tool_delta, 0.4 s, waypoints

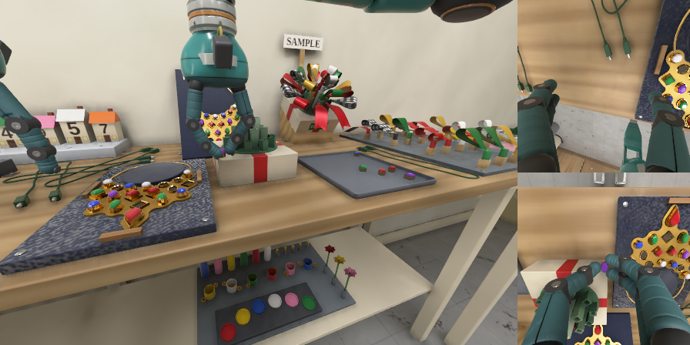R -59 74 289, 0 100 0, -94 0 -35, 6, tips 0 -12 145, 12 10 147, -12 10 146. L -340 60 201, -24 97 -7, 92 25 29, 126, tips 0 75 146, 12 -74 147, -12 -74 147. Base. Head -16 23. Camera 1010, 0 38 92, 100 0 0

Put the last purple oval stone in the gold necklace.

R491575526500500493497t500501500i500498499m500498499 L500501500500500500500t500500500 B500500500 E501500
